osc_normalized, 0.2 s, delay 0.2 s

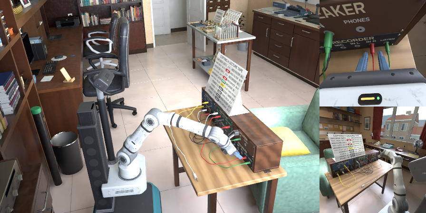R 728 -276 820, 64 9 -76, 13 -99 0, 26. Camera 257 -1567 1862, 3 88 -47, 100 -7 -7

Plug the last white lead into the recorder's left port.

[-0.139, -0.032, 0.019, 0.000, -0.007, -0.228, 0.52]
